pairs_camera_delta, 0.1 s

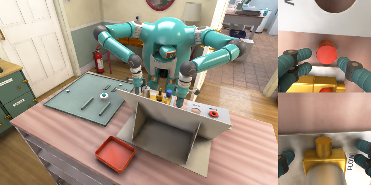R 13 23 945, 15 81 57, 34 -58 74, 86, tips 0 -52 145, 12 51 146, -12 51 147. L 218 79 830, -2 80 60, -34 56 -76, 36, tips 0 27 145, 12 -26 146, -12 -26 146. Base. Camera 1460, 1 -80 -60

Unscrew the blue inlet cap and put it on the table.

R: position x=+0 y=+8 z=+7 rotation rx=-1.1 ry=+0.1 rz=+0.3 grip=-3 thumb thumb_x=+0 thumb_y=+0 thumb_z=+0 index index_x=+0 index_y=-4 index_z=+2 middle middle_x=+0 middle_y=+0 middle_z=+0 | L: position x=-9 y=-40 z=+3 rotation rx=+0.0 ry=+2.8 rz=+2.1 grip=-1 thumb thumb_x=+0 thumb_y=+0 thumb_z=+0 index index_x=+0 index_y=+0 index_z=+0 middle middle_x=+0 middle_y=+0 middle_z=+0
